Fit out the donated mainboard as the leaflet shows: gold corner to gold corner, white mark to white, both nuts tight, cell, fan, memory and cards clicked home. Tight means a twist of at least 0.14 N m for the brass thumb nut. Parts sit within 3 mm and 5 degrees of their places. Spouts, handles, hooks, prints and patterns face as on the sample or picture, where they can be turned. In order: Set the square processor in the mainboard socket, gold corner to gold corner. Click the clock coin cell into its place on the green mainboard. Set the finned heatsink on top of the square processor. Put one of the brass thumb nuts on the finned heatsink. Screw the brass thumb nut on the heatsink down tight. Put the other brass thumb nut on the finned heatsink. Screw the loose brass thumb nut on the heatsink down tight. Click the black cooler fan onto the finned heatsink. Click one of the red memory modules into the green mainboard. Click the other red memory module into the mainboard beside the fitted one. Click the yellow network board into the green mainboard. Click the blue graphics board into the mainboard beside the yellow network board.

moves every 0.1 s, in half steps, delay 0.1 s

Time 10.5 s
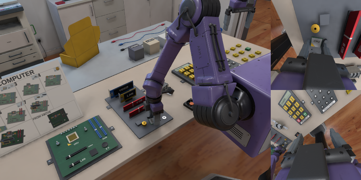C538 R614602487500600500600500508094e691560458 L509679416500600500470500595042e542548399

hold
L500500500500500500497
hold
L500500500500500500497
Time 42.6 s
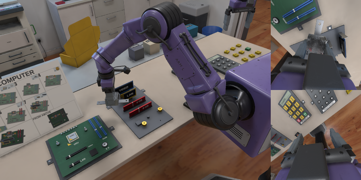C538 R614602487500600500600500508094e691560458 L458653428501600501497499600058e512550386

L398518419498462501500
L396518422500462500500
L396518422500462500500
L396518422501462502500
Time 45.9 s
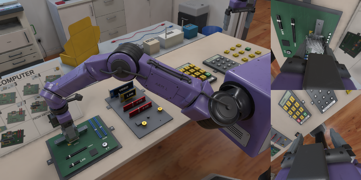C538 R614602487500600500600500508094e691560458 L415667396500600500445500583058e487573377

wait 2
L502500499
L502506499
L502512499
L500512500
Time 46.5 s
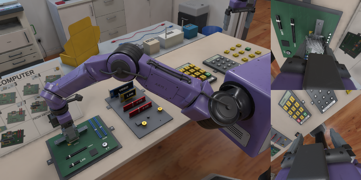C538 R614602487500600500600500508094e691560458 L415667396500600500445500583058e487574377

L500508500
hold
hold
hold
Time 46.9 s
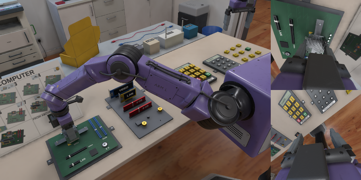C538 R614602487500600500600500508094e691560458 L415669396500600500445500583058e487575378

hold
L502500499500500500510
hold
hold
hold
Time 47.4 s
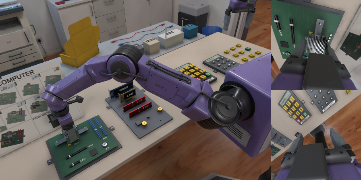C538 R614602487500600500600500508094e691560458 L415669396500600500445500583068e487575378

hold
hold
L500500500
hold
L498502501
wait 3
L502496499
L502488499
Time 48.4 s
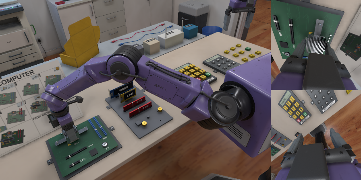C538 R614602487500600500600500508094e691560458 L415670396500600500445500583068e486575378

L502472499
L509458502500502500500
L528450504500510500500
L552454508500516500500
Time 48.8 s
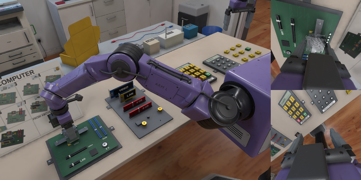C538 R614602487500600500600500508094e691560458 L415666396500600500445500584068e488573377

L583468513500526500500
L607484519500532500500
L623500523500538500500
L631508522500540500472
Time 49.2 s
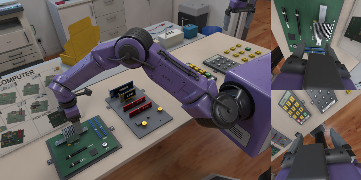C538 R614602487500600500600500508094e691560458 L425660397500600500454500589068e496561377

L633514522499542498500
L633514522499542498500
L634516524499542498500
L634516524499540498500e554462493
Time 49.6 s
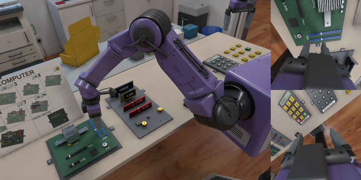C538 R614602487500600500600500508094e691560458 L447661401499600500476499597040e507550377

L634518524499540498500
L631520522499540498500
L629526523500540500500
L625530520500540500500
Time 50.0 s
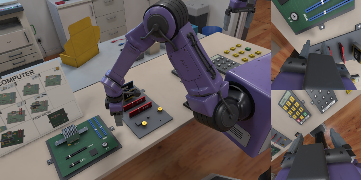C538 R614602487500600500600500508094e691560458 L472665405500600500503500600040e516544376

L609528518499534498500
L589524514501528498500
L559516510501518498500
L533510505
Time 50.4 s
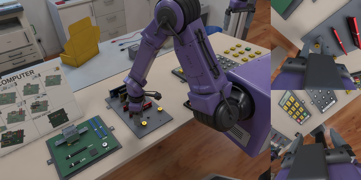C538 R614602487500600500600500508094e691560458 L492670409500600500524500597040e523542379

L513504502
hold
L500500500500500500500
L500500500
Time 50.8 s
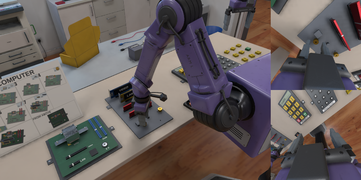C538 R614602487500600500600500508094e691560458 L496671409500600500528500596040e523542380

hold
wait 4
L500502500500500500489
L500508500
L500518500
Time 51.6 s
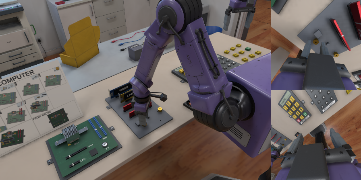C538 R614602487500600500600500508094e691560458 L496671409500600500528500596034e523542380

L500526500
L500528500
L500526500
L500518500
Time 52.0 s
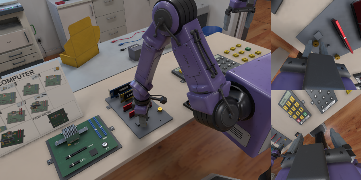C538 R614602487500600500600500508094e691560458 L496675409500600500529500596029e521544383

L500510500
L500504500
hold
hold
L500500500500500500487
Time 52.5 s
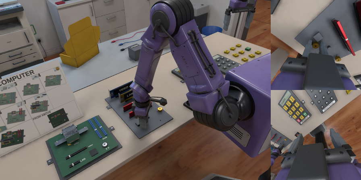C538 R614602487500600500600500508094e691560458 L496677409500600500528500596029e520546384

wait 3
L499500498500500500493
L499500498500500500504
hold
L500500500
hold
